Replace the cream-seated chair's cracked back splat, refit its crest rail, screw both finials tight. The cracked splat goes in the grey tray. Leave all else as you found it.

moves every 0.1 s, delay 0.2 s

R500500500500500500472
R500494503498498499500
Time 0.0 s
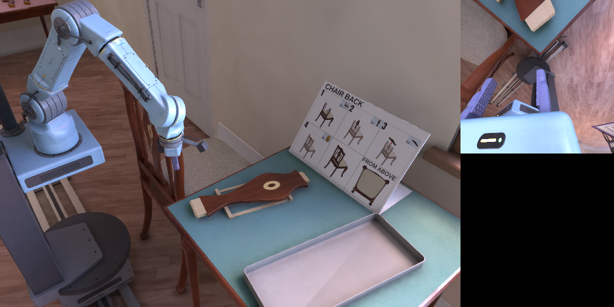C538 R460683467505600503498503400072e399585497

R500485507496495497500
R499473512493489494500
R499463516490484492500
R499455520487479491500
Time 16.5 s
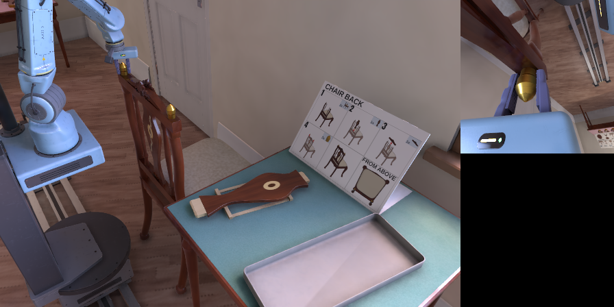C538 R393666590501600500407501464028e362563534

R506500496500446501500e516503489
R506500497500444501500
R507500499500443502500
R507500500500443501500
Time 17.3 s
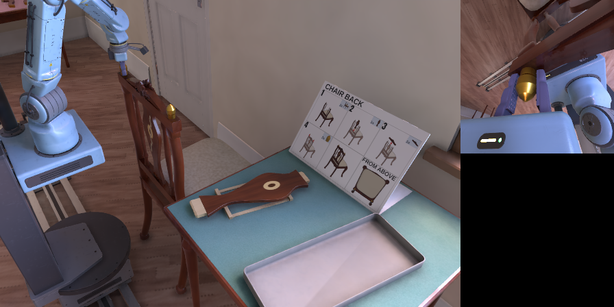C538 R398666588500600500545500411028e382569522

R502500502500475501500
R501500501500490501500e512507495
hold
hold
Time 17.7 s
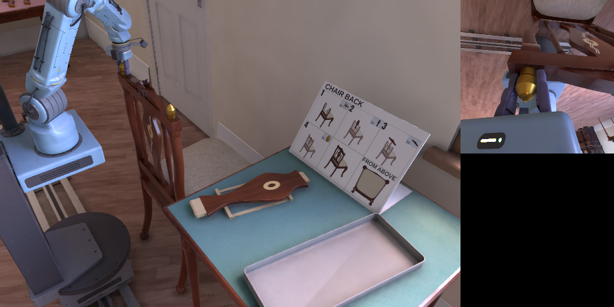C538 R399666589500600500582499443028e390573520

R502500498500501500516e505503496
R504500497500503500500e508505492
R503500495500515500500e503502494
R497500496500530500500
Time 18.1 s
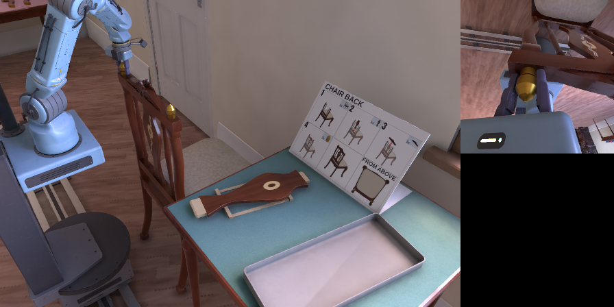C538 R400666589501600500583499444032e393575518

R493500496500544500500
R492500495500553500500
R491500496500557499500
R490500499500557499500
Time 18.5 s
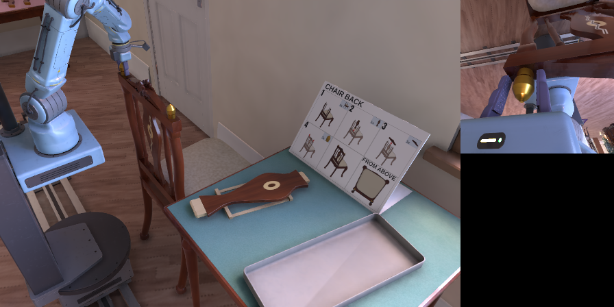C538 R398666587500600500544500410044e384570520

R490500502500557499500
R491500503500558500500
R492500505500556500500
R494500506500554499500
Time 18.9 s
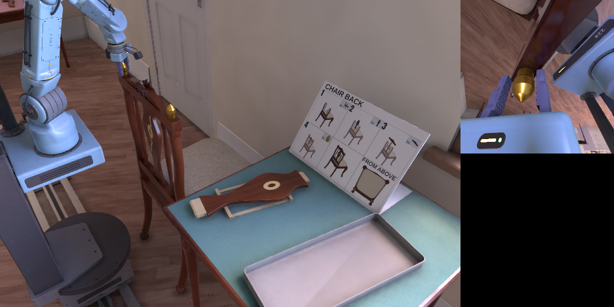C538 R394666587500600500460500408044e369564528

R496500507499550499500
R497500508500548500500
R498500508500548500500
R499499508499548499500
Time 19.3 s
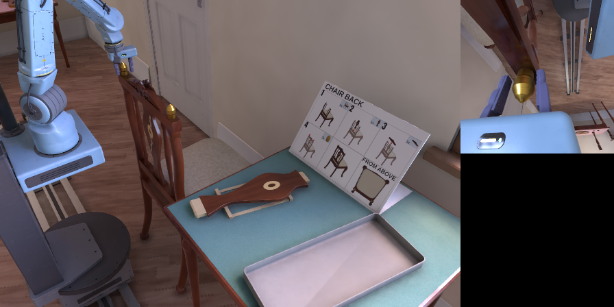C538 R392666589500600500406500465044e363563534

R501500508499548499500
R503500508500548499500
R504500507500549500500
R505500506500549500500
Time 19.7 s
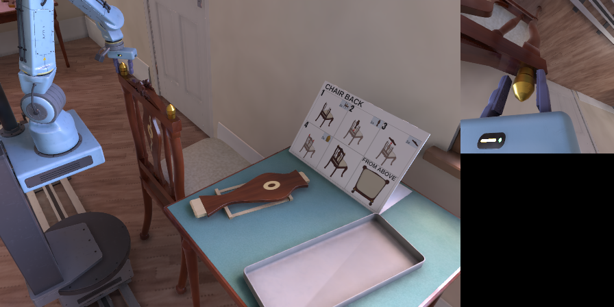C538 R391666592500600500404500528044e363563536

R507500505500549499500
R507500504500550499500
R508501503500552500500
R509501502500552500500e507502503
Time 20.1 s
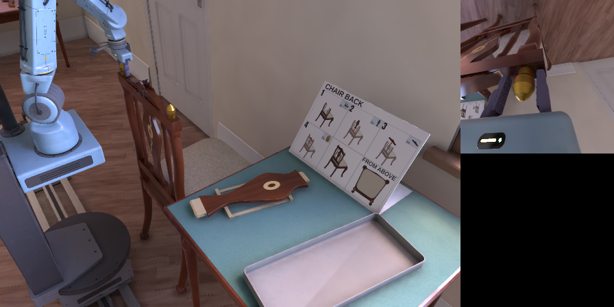C538 R394666595501600500457500590044e364564539

R509500500500553500500
R509500497500555500500
R507500495500555500500
R507500494499555500500
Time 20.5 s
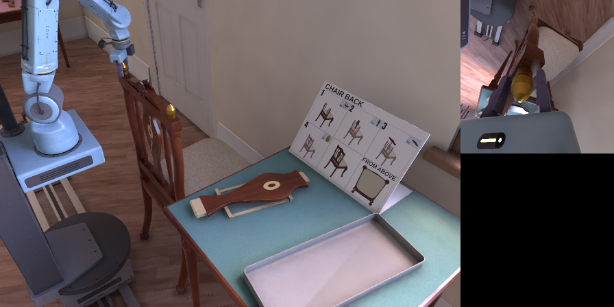C538 R398666596500600500535500594044e365564541

R506500492499555500500
R504500492500555499500
R501500491500554499500
R500500491500553500500
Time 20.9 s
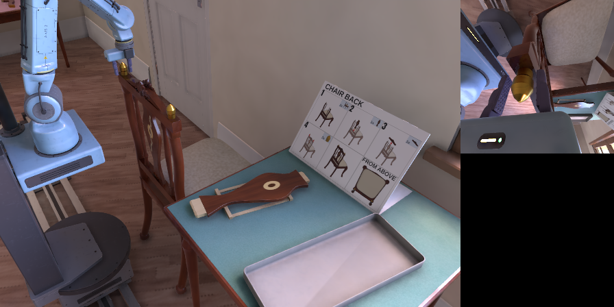C538 R401666593500600500593500536044e363564541

R498500493500548500500
R496500495500540499500
R496500497500527499500
R498500498500511500500
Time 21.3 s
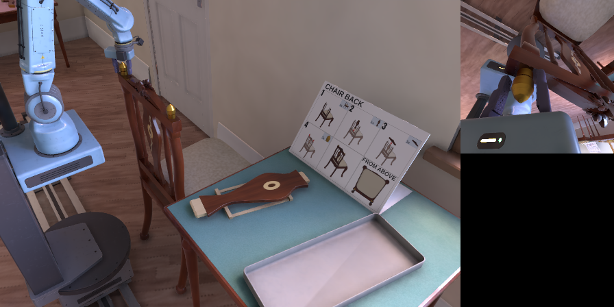C538 R400666589500600500593500462044e360563541

hold
R500500500500500500500
hold
R500500500500500500460
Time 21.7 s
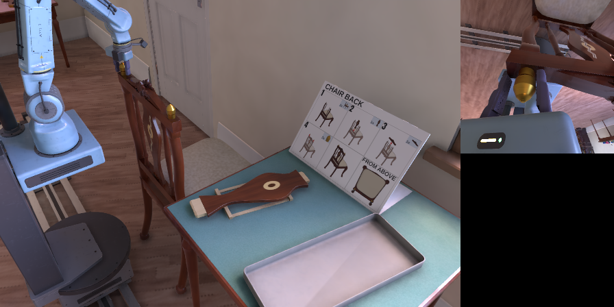C538 R400666589500600500585500447044e359563541

R500499501500500500460
R499499502500500500460
R498500502500500500464
R500500500
R501500501500490500500
